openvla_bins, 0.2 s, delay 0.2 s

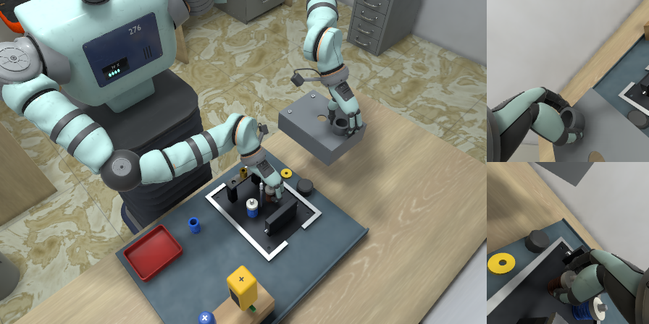R 75 80 974, 5 61 79, 66 57 -49, 23, tips 13 20 105, 18 56 106, 3 56 106. L 235 -87 878, 4 59 80, -66 -58 47, 32, tips 12 -17 104, 17 -61 105, 3 -62 105. Base. Camera 877, -5 -61 -79

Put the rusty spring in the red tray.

128 127 127 128 128 128 19 129 134 126 128 124 126 127 126 127 128 128 128 128 128 128 54 128 128 128 128 128 128 128 128 128 128 128 128
